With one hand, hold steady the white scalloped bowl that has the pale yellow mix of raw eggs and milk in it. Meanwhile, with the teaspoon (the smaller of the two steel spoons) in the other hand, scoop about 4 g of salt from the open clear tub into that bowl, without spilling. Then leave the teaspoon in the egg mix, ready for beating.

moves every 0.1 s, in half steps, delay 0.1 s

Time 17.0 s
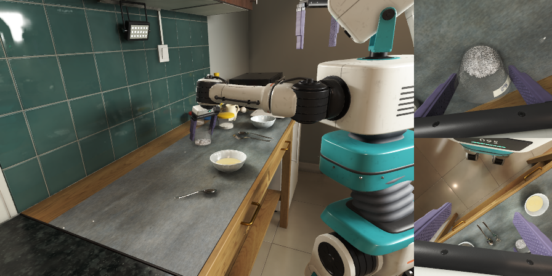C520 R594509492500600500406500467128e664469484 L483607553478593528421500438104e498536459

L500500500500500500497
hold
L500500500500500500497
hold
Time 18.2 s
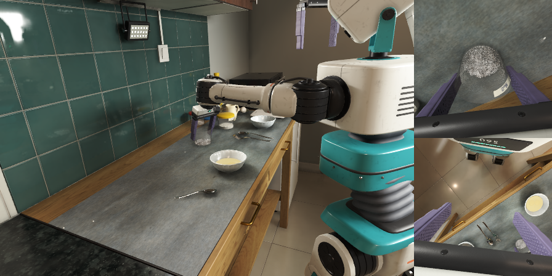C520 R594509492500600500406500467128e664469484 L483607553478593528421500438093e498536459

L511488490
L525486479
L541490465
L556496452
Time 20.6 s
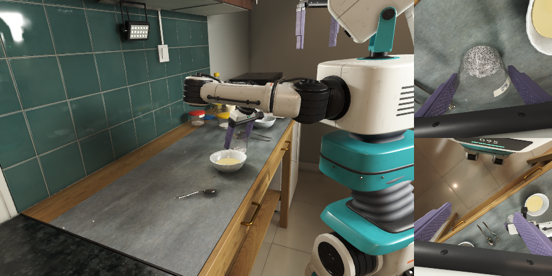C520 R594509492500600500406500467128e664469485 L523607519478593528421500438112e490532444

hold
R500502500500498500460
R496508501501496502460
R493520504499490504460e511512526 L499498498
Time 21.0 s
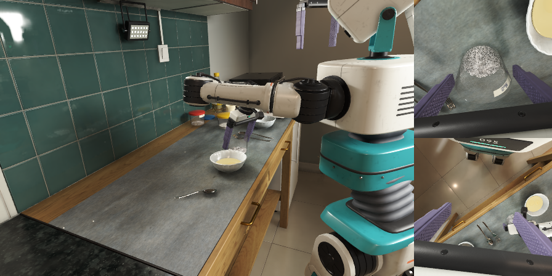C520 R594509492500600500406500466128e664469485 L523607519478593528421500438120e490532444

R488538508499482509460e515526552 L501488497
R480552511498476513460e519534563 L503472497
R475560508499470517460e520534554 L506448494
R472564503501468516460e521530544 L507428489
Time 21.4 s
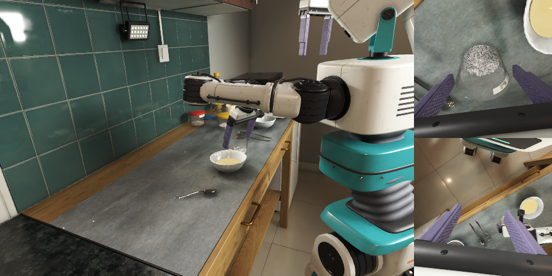C520 R592517493494600499411494455087e667473494 L524604519478593528421500438120e489531444

R468564500503468516471 L504420480
R464564499504468518500 L496422470499498498500
R461562498504470518500 L484440453499490490500
R462558494504470518500 L472458440499482484497
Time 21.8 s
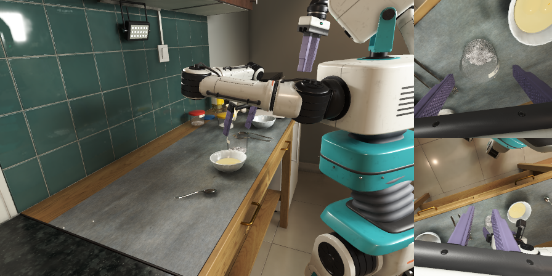C520 R585531494482598498426485435036e670480503 L524588514478593528422501438120e489525439

R460556488506468517500e500524525 L463478432498480482500
R458556487508468518500e497522522 L457490428498478482500
R457556485508470518500e491524522 L456498426496478482500
R456556483508472518500e486526522 L456504426496478480500
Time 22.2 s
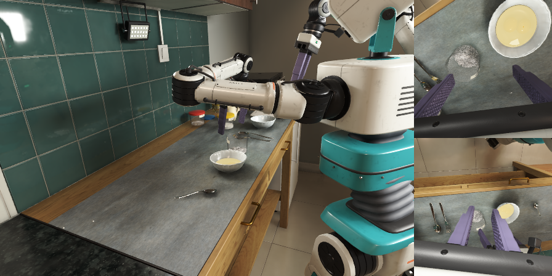C520 R576544492470595497446480418036e670486509 L517581500487596526432510427120e484527421

R456554481510472518500e483526518 L454508427496476480497
R455550479510470518500e480524517 L453510427494476483500
R454548477510470518500 L452512425494476483497
R453548478513472519500 L452514425494476481500
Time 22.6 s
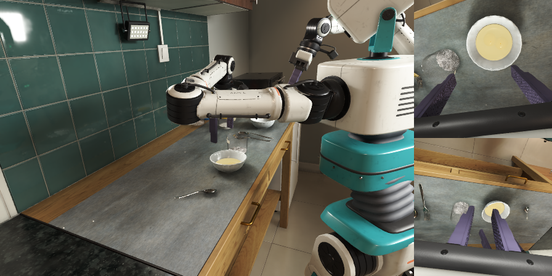C520 R566556488458591496468481407036e666491513 L506583484497598521448516416114e484534401

R451548474515472518500 L454516427492478482497
R453546473515472518500 L454518427490478482500
R453544473515474518500 L455520429491476484497
R453544472515474518500e462510494 L455522429491476484500e523524450
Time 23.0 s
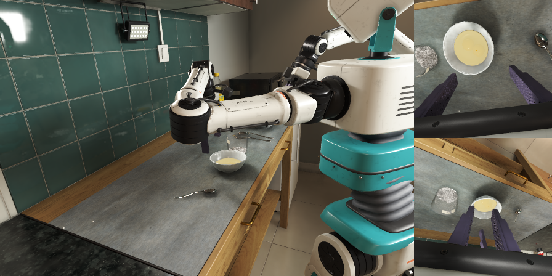C520 R555566482448585494491488401036e659496515 L496586468507598517466518408108e488539384

R452542470517474520500e459506491 L456524430491478484497
R453542472517476520500e457510491 L456528430491478484500
R453542472517476520500 L456530430489478485497
R453544472519476519500 L456532432489478485500
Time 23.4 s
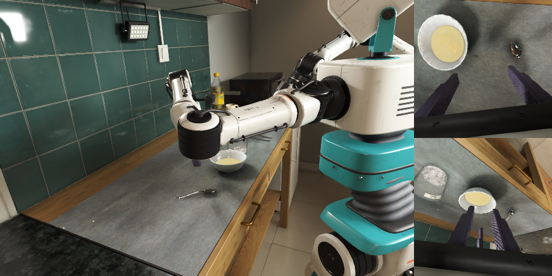C520 R545576476438578493512501401036e650499514 L486591453517598512484515402102e493544374

R454544471521478518500 L459536434487476485497
R454542471521478520500 L461542435487476485500e510508486
R454542469521478520500 L466544442487480487497
R454544471521480520500 L472540453489484491500
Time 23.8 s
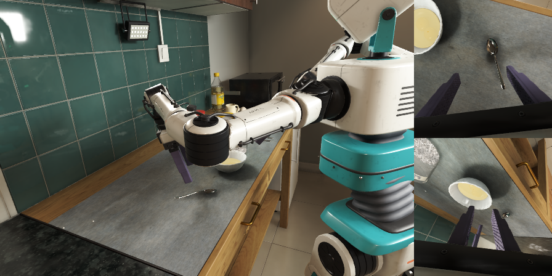C520 R535585469429570492528519406036e639506513 L477600438527596507503507400096e496545369

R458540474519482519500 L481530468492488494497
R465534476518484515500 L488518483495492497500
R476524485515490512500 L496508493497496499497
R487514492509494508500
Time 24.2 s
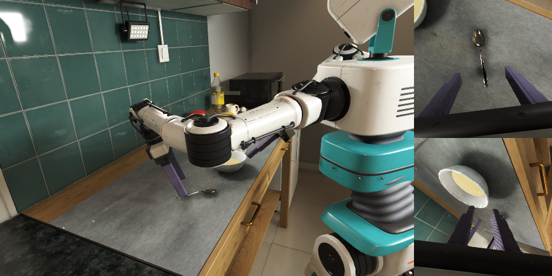C520 R526594463421561491538536415036e630521514 L472606431532595505513500401090e497545368

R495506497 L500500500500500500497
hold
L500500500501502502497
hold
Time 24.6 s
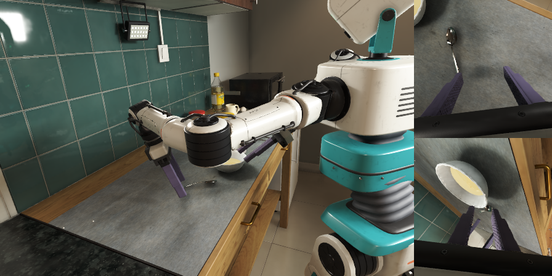C520 R524596462420559491539541417036e629525513 L472607430533594505514500401084e497545368

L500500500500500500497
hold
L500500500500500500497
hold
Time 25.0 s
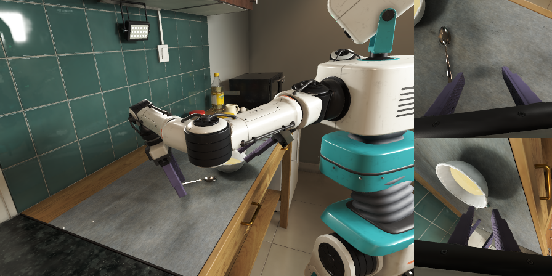C520 R524596462420559491539541417036e629525513 L472607430532595505513500401078e497545368

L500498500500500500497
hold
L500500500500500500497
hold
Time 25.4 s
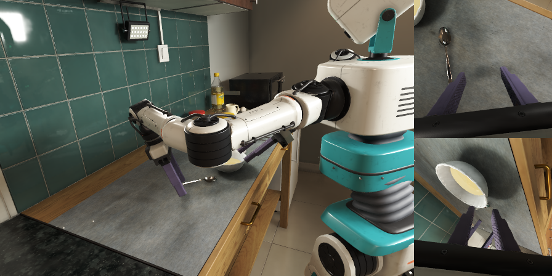C520 R524596462420559491539541417036e629525513 L472606430532595505513500401072e497545368

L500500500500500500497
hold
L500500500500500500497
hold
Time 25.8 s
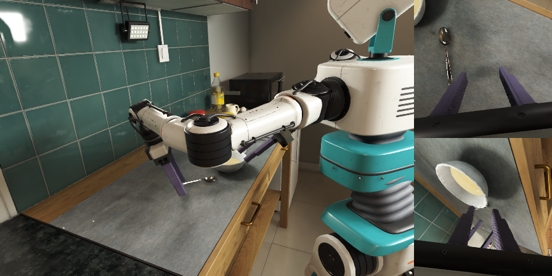C520 R524596462420559491539541417036e629525513 L472606430532595505513500401066e497545368

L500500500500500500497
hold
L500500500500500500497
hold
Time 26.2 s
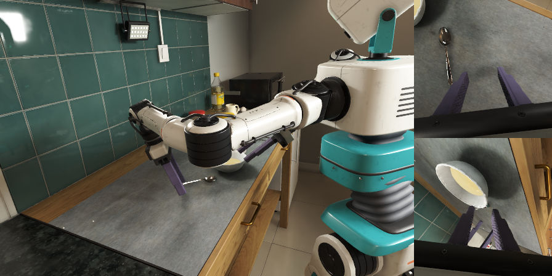C520 R524596462420559491539541417036e629525513 L472606430532595505513500401060e497545368

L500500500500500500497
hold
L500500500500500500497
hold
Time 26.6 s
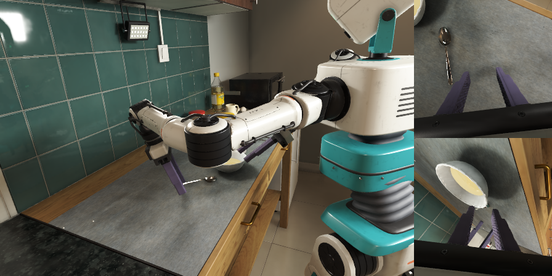C520 R524596462420559491539541417036e629525513 L472606430532595505513500401054e497545368

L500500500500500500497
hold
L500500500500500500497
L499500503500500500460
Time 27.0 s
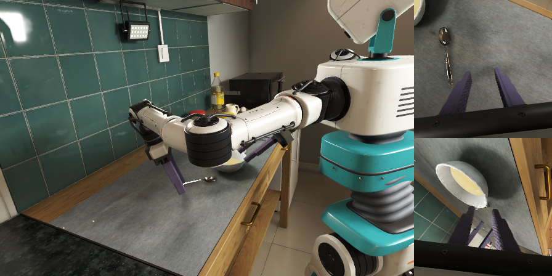C520 R524596462420559491539541417036e629525513 L472606430532595505513500401048e497545368

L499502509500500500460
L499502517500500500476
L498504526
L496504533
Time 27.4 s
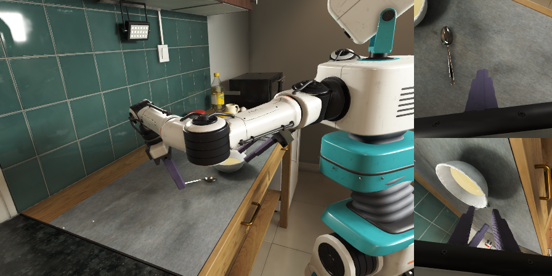C520 R524596462420559491539541417036e629525513 L472607432532595505513500401000e496544369

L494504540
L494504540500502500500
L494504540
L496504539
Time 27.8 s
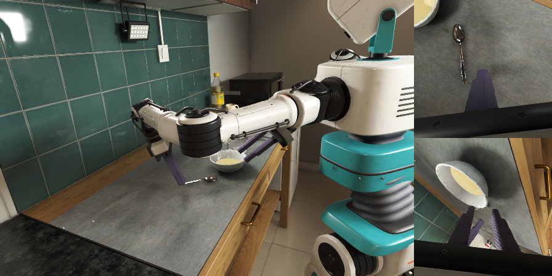C520 R524596462420559491539541417036e629525513 L471608440532595504512500401000e492543376

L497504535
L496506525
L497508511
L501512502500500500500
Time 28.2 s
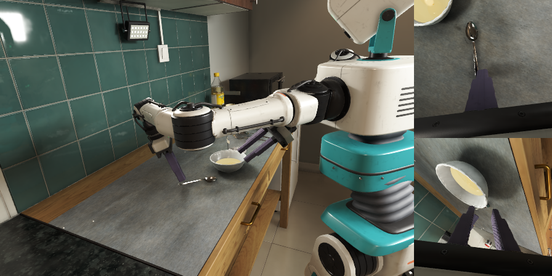C520 R524596462420559491539541417036e629525513 L470609447532595504512500401000e489541382

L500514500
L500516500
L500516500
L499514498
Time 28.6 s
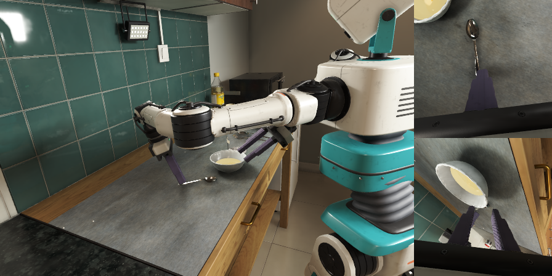C520 R524596462420559491539541417036e629525513 L470612448532595504512500401000e489541382

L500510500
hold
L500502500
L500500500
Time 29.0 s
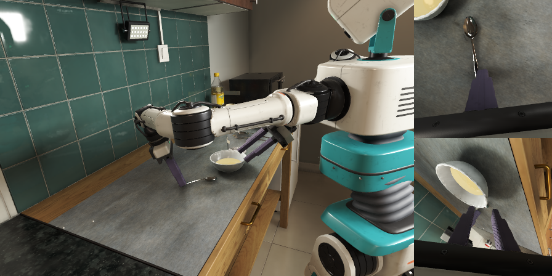C520 R524596462420559491539541417036e629525513 L470614448532595504512500401000e489541382

L500496500
L500490500500500500528
L500484500
L504484501
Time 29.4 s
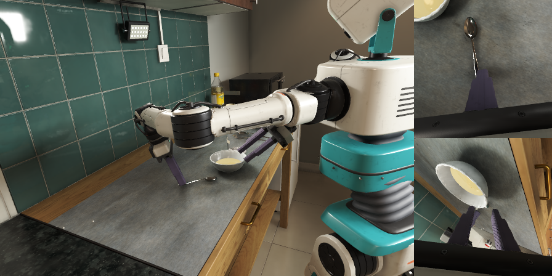C520 R524596462420559491539541417036e629525513 L470612448532595504512500401000e489541382

L511486501
L515490501
L513494502
L507496502
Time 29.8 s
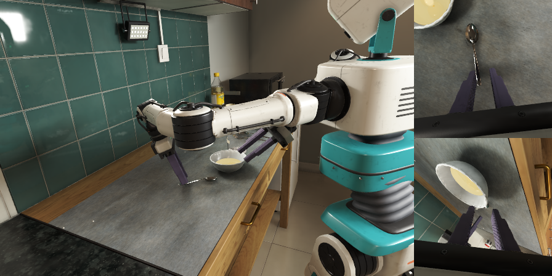C520 R524596462420559491539541417036e629525513 L473609448532595504512500401028e489541381

hold
L500500500
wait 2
R491512499 L501502508
R482522497 L501504515500502500500
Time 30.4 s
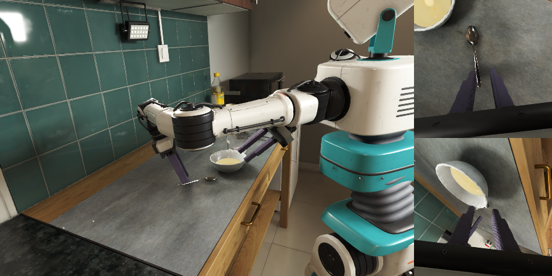C520 R524596462420559491539541417036e629525513 L473609448532595504512500401028e489541381

R478528497 L501512515
R476526497 L500518513500502500500
R480520498 L501518508
R487516498 L499514504
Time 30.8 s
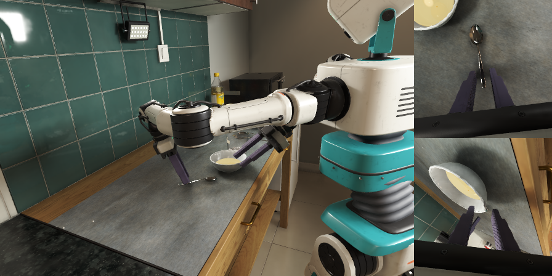C520 R519601462420559491539541417036e625530512 L473611451532595503511500401028e488541384

R491510499e496524499 L500510500
R493506498e501522504 L500508500
R496504501
hold
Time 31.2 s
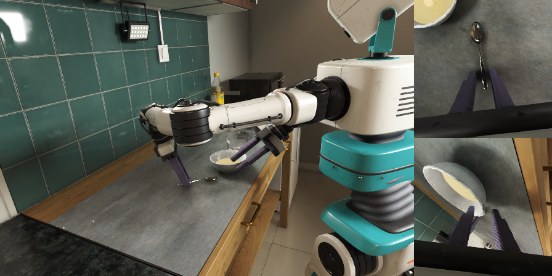C520 R517604461420559491539541417036e624534511 L473614452532595504511500401028e488540384

R500500500
R500500500500500500464 L500500500500500500472
hold
hold
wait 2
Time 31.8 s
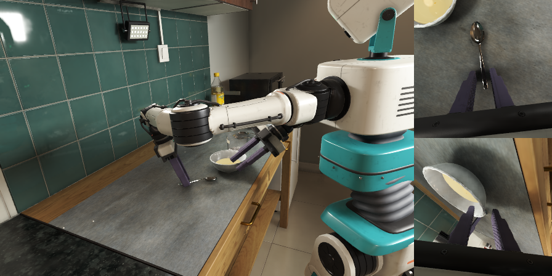C520 R517604461420559491539541417036e624534511 L473614452532595504511500401022e488540384

hold
hold
hold
hold
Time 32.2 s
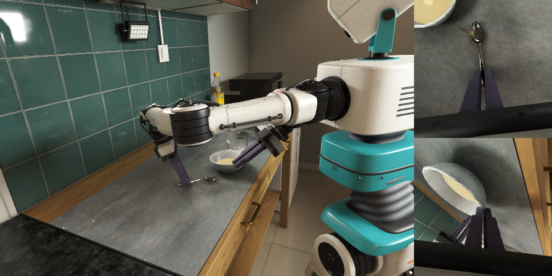C520 R517604461420559491539541417005e624534511 L473614452532595504511500401008e488540384

hold
L500488500
L501472502
L503450509499502503500
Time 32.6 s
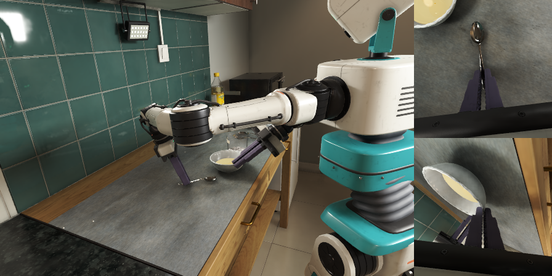C520 R517604461420559491539541417005e624534511 L473613452532595504511500401008e488540384

L506432519499504504500
L511426539499508509500
L516430556498512513500
L523438568497516518500
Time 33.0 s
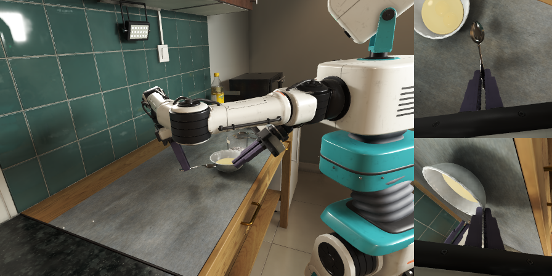C520 R517604461420559491539541417005e624534511 L475600456529596503508500400008e487540387

L527444573500516519500
L528454579501518521500e488472565
L531460580501518523500e491464568
L534464582504520526500
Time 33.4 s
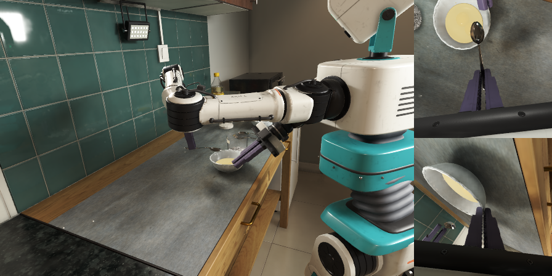C520 R517604461420559491539541417005e624534511 L480588472514599499495500400008e484535400

L532466578504522526500
L534468575504522526500
L535470573506522525500
L539472571508520525500
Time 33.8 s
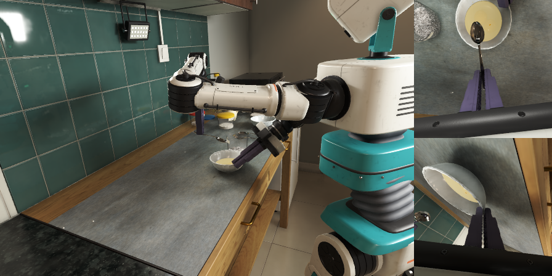C520 R517604461420559491539541417005e624534511 L488580489494600501480499402008e483528415

L540474569508520525500
L540476571508522525500e516472560
L543478572510522524500e520470559
L545484571512522523500e521476558
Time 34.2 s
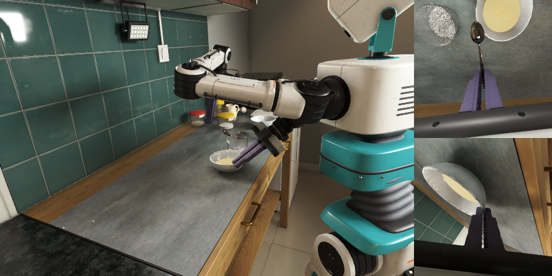C520 R517604461420559491539541417005e624534511 L496574504476597509464499407008e486522429

L547490571512522523500e523482556
L546496567511520522500
L542498558513518519500
L530500540511514513500
